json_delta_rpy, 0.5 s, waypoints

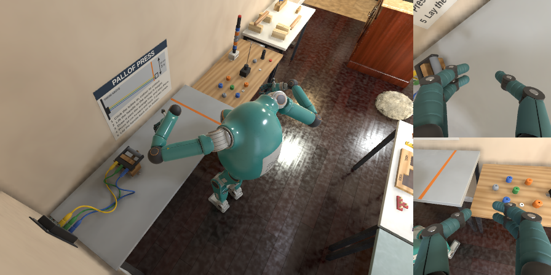R 223 -461 164, 74 36 -57, 43 -90 0, 36, tips 0 -27 145, 12 25 146, -12 26 146. L 429 333 157, 36 30 -89, -18 -91 -38, 44, tips 0 31 145, 12 -30 146, -12 -30 146. Base. Camera -427 800 1405, 40 -42 -81, -68 -73 4

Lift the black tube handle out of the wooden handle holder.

{"right": {"position": {"x": 0.0, "y": -0.1, "z": -0.3}, "thumb": {"thumb_x": 0.0, "thumb_y": 0.6, "thumb_z": -0.1}, "index": {"index_x": 0.0, "index_y": 0.1, "index_z": -0.1}, "middle": {"middle_x": 0.0, "middle_y": -0.8, "middle_z": -0.1}}, "left": {"position": {"x": 26.0, "y": 133.0, "z": -27.0}, "rotation": {"roll": 22.2, "pitch": -1.2, "yaw": 20.4}, "thumb": {"thumb_x": 0.0, "thumb_y": 0.2, "thumb_z": 0.0}, "index": {"index_x": 0.0, "index_y": 0.3, "index_z": 0.0}, "middle": {"middle_x": 0.0, "middle_y": 0.3, "middle_z": 0.0}}, "base": {"forward": -0.1, "left": 0.1, "turn_left": 0.0}}
